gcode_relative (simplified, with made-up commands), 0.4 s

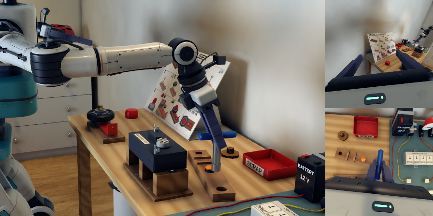R 572 -540 142, 41 0 -91, 1 -100 0, 20. L 335 410 270, 80 -57 -17, -53 -81 24, 128. Base. Camera 122 -1586 560, 26 92 -28, 96 -27 2

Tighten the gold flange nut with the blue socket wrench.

T1 G91 G1 X-20.3 Y100.9 Z25.4 A-0.1 B0.2 C22.0 S0.0
